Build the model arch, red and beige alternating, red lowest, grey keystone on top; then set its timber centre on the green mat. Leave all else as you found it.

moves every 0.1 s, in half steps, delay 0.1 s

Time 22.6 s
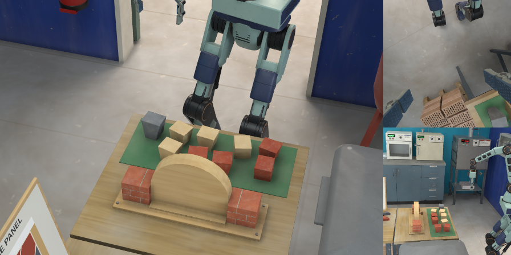C543 R478791695500600500588500453138e538680744

hold
B503501501
B511503504
B522505508
B533508513
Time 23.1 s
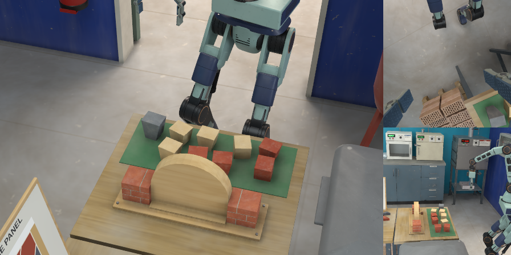C543 R478791692500600500589500454138e537680742

B542510517
B550513519
B556514521
B561516523
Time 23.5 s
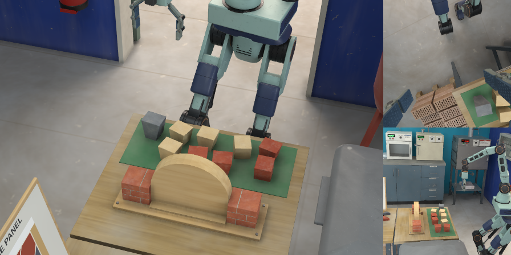C543 R477791669500600500591500458138e534680724

B563516524
B565517525
B563516525
B560515523
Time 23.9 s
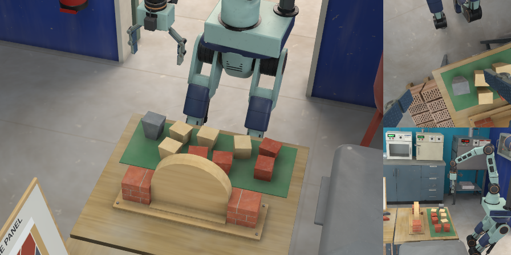C543 R478791635500600501594500465138e531680695

B555514521
B549513519
B540510516
B532508512
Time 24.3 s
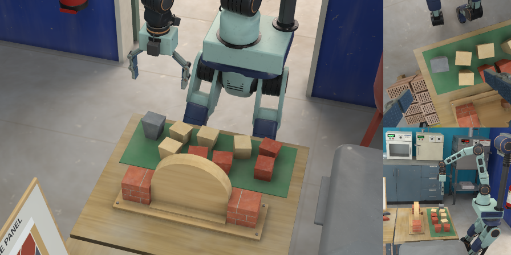C543 R481791607500600501596500471138e531680669

B522505508
B510502504
hold
hold
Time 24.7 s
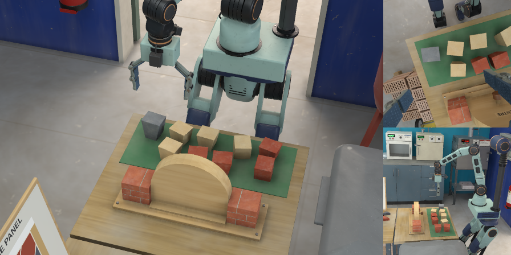C543 R483791598500600501596500473138e531680658

hold
hold
hold
R519506491504500499460
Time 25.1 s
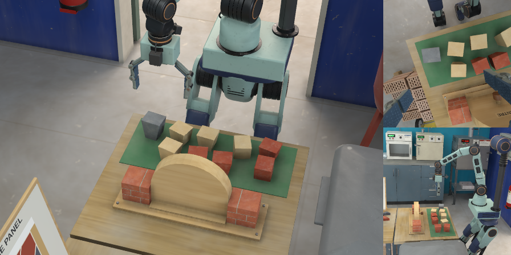C543 R483791598500600501596500473138e531680659

R541514479510500496460
R563524467517500495460
R579530461521500494460
R588532457523500494460
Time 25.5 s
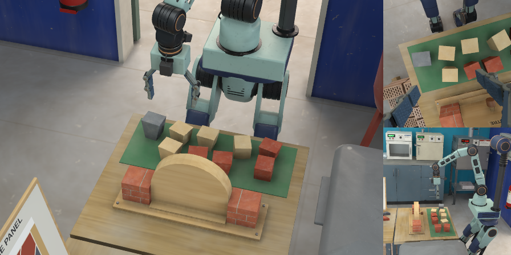C543 R492795593503600510596500473108e530681654

R594534454523500492467
R592534454523500492500
R594534454525500492500
R594534454523500492500
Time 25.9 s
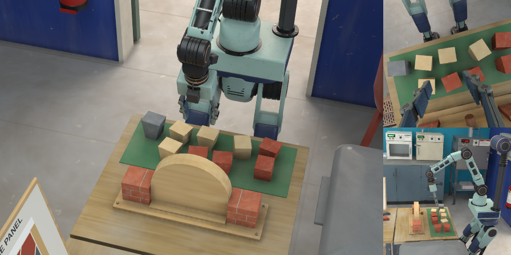C543 R512802583507596528596500473067e531688638

R592534454523500492500
R592534454523500492500
R592534454523500492500
R594534454523500492500
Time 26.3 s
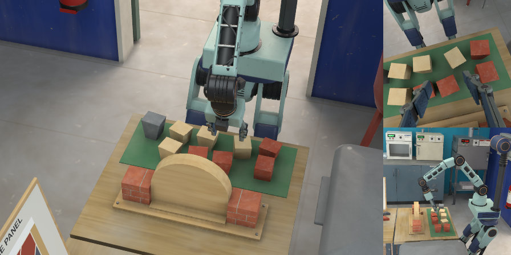C543 R532809574512589545596500473068e533700619

R592534454523500492500
R585534460521500492500
R572536470517502493500
R550538486512502496500
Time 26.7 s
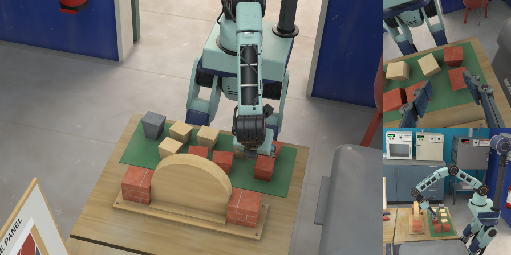C543 R551816564516579559596500473067e539718603

R524536498
R509522503500500498500
R502506502
hold
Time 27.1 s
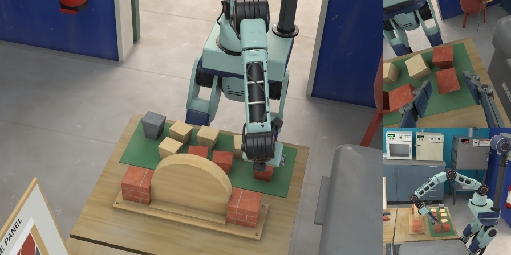C543 R556822564517576562596500473068e542727598

hold
R499518506
R500538512
R501554516
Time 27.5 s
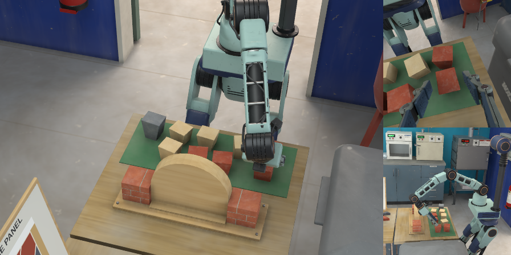C543 R557825564517577562596500473067e541727598

R501556518502500500500
R500546514
R502532510
R501516506
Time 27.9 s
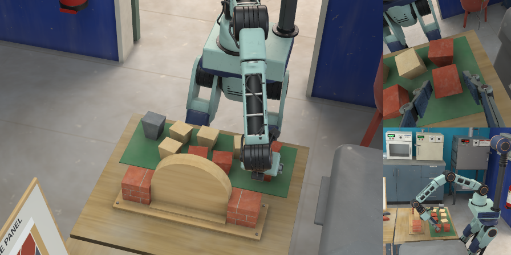C543 R557835568518576563596500473068e541731596

hold
R500500500
hold
R500500500500502502460
R500500500500502502460
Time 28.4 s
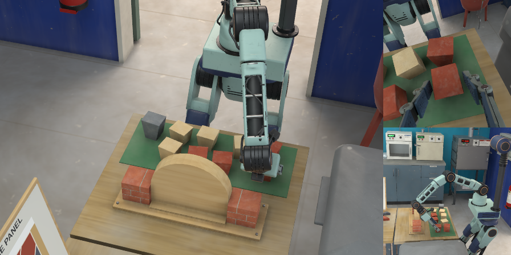C543 R557837568517576563596500473068e541732596

R500500500500500500460
R500500500500500500460
R500500500500500500460
R500500500500500500490
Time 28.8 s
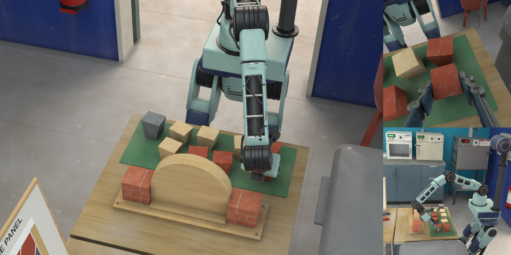C543 R557836568517576563596501472049e541732596

R500496500498498498490
R500478500493494497490
R500452498489490494500
R498424498484484490500
